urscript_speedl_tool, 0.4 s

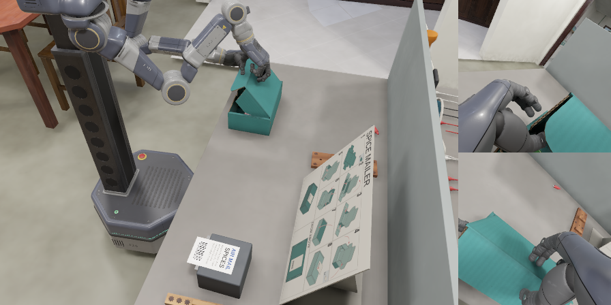R 67 763 1118, -25 97 6, 95 25 -21, 44, tips 15 17 124, 24 76 126, 6 77 125, -10 40 66, -22 39 59. L 95 830 1243, 67 34 -66, -70 0 -72, 32, tips 15 -23 124, 24 -71 125, 6 -70 126, -10 -40 63, -21 -39 58. Base. Camera 942, -1 72 70, 100 1 0

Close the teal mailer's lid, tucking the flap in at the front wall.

speedl(in_tool([-0.004, -0.018, 0.003, -0.09, 0.02, 0.13]), a=5) # right
rq_move(138) # right
set_thumb([0.000, 0.000, 0.000]) # right
set_index([-0.001, -0.004, 0.000]) # right
set_middle([0.000, 0.000, 0.000]) # right
set_ring([0.000, 0.000, 0.000]) # right
set_little([0.000, 0.000, 0.000]) # right
speedl(in_tool([0.002, 0.012, -0.044, -0.16, -0.14, 0.06]), a=5) # left
rq_move(171) # left
set_thumb([0.000, 0.000, 0.000]) # left
set_index([0.000, 0.000, 0.000]) # left
set_middle([0.000, 0.000, 0.000]) # left
set_ring([0.000, 0.001, 0.003]) # left
set_little([0.000, -0.001, 0.004]) # left
set_base([0.000, 0.000, 0.000])
